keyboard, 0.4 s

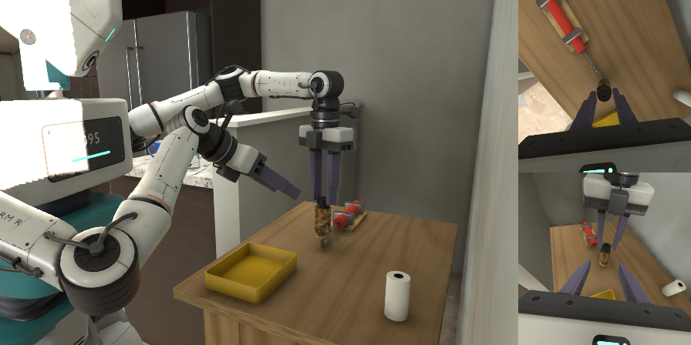R 49 216 777, 68 58 44, 54 0 -84, 64. L 149 254 838, 0 100 0, 58 0 -81, 38. Base. Camera 391, 0 22 97, 100 2 0

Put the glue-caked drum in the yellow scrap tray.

L> e39 x38
